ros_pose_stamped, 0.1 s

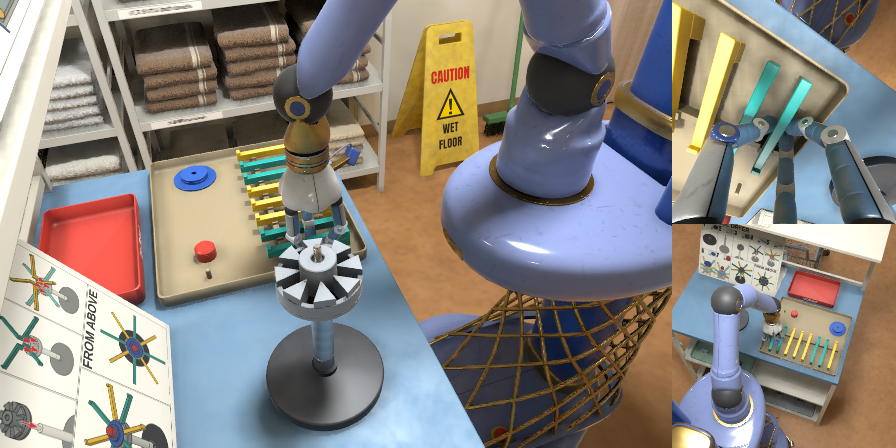R 431 -36 33, -1 0 -100, 3 100 0, 7, tips 0 -18 147, 9 5 144, -4 6 145. Base. Camera 574 536 585, -23 -72 -66, -95 32 -2
pose: {position: {x: 0.4306, y: -0.0356, z: 0.0333}, orientation: {x: -0.015, y: -1.000, z: 0.002, w: 0.003}}
gripper: {position: 0.0072}
thumb: {thumb_x: 0.0000, thumb_y: -0.0178, thumb_z: 0.1466}
index: {index_x: 0.0086, index_y: 0.0053, index_z: 0.1442}
middle: {middle_x: -0.0040, middle_y: 0.0056, middle_z: 0.1452}
base: {forward: 0.0000, left: 0.0000, turn_left: 0.000}

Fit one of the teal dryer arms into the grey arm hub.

pose: {position: {x: 0.4307, y: -0.0354, z: 0.0334}, orientation: {x: -0.015, y: -1.000, z: 0.002, w: 0.003}}
gripper: {position: 0.0000}
thumb: {thumb_x: 0.0000, thumb_y: -0.0077, thumb_z: 0.1421}
index: {index_x: 0.0015, index_y: 0.0005, index_z: 0.1401}
middle: {middle_x: 0.0039, middle_y: -0.0033, middle_z: 0.1393}
